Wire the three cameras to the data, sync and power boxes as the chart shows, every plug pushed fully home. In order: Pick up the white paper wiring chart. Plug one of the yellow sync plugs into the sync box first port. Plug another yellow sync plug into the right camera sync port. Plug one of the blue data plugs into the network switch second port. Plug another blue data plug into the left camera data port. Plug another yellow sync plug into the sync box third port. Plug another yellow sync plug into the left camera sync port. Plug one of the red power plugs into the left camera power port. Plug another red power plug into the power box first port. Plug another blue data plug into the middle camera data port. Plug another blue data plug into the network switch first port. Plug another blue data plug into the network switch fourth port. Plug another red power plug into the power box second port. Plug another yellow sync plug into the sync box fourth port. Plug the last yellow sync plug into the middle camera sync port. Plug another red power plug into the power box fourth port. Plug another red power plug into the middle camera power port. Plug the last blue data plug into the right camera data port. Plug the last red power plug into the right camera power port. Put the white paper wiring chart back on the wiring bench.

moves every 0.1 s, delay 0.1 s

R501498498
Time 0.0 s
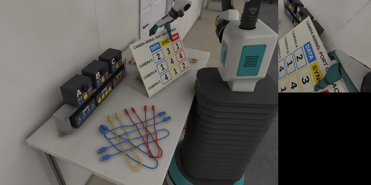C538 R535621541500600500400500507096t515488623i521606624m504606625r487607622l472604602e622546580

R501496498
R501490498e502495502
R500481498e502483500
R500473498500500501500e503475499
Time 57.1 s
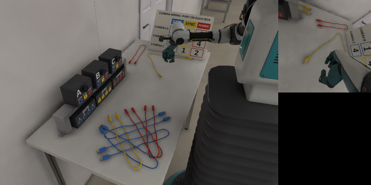C538 R548658532519594470454535582012t517528606i517565607m506544575r490540566l478539560e633601505

B495482547
B494482547
R504498501 B496486535
hold
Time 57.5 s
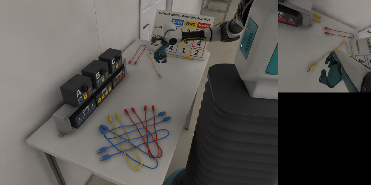C538 R534659532522594473444535575012t517528606i517565607m506544575r490540566l478539560e623601514

hold
hold
hold
hold
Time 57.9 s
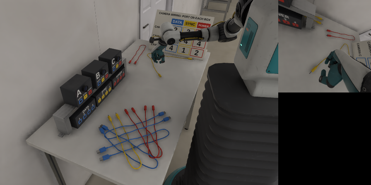C538 R534658530522594473444535575012t517528606i517565607m506544575r490540566l478539560e622601514

hold
hold
hold
hold
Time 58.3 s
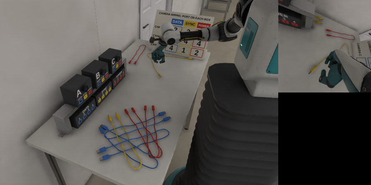C538 R534659531522594473444535575012t517528606i517565607m506544575r490540566l478539560e622601514

R504498500
R505499502499496500500
R506500504496492499500
R506500506494488498500
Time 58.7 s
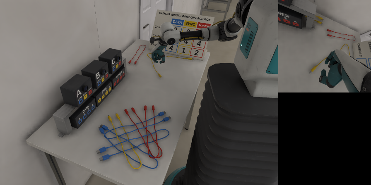C538 R535659531525592471440539570012t517528606i517565607m506544575r490540566l478539560e622599515

R506500506493485499500
R505500506492483500500
R505501505491483502500
R505501504491483503500
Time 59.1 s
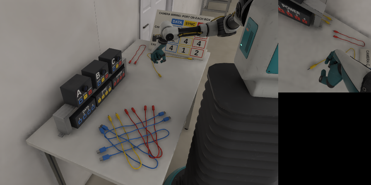C538 R535660533532589468427545552012t517528606i517565607m506544575r490540566l478539560e621595519

R505502503491483504500
R505502503491483505500
R504503503491483507500
R504503502492484508500
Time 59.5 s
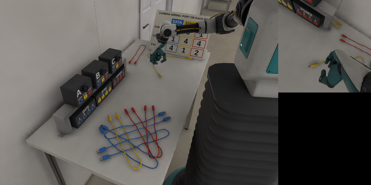C538 R536662534535586464414545524012t517528606i517565607m506544575r490540566l478539560e619592520

R504503501492484509500
R503502500492485510500
R503502500492485511500
R503502499492486511500
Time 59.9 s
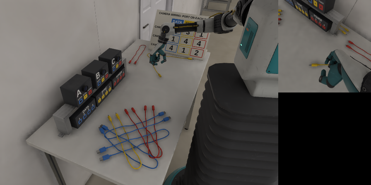C538 R535663534532586461407536503012t517528606i517565607m506544575r490540566l478539560e617593520

R503502499492486512500
R502502498492487513500
R502502497492488514500
R503501496493490513500
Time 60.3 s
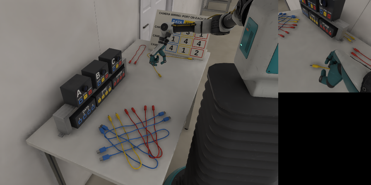C538 R534665534523586455403516480012t517528606i517565607m506544575r490540566l478539560e613595519

R503500496494491513500
R503499497495493511500
R502499497496495509500
R503499497498497505500
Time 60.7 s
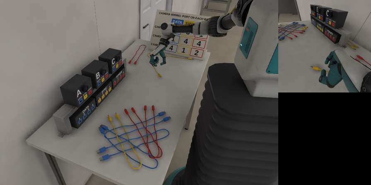C538 R534666533516586451404501471012t517528606i517565607m506544575r490540566l478539560e610596518

R503498498
hold
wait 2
R505509487500499500500
R506520476500498500500t500503499i500498499m500500499r500500499l501500499
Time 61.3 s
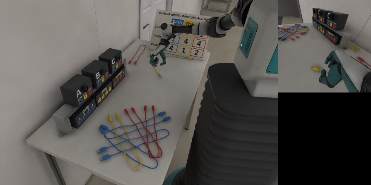C538 R534667532516586451405500470012t517528606i517565607m506544575r490540566l478539560e610597518

R506525473500498501500t500500501i500500501r500499500l501500500
R504520480501499501500t500502500i500498500r500500499
R504515489t500500501i500500501r500500501
R503511495m500500501
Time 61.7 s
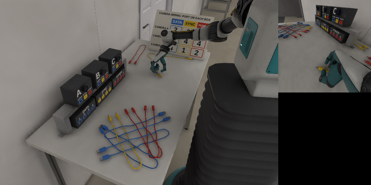C538 R535676524517586451405500467009t518530606i518564608m506544574r490540566l479539559e611603514

R502508498
R502505498
hold
hold
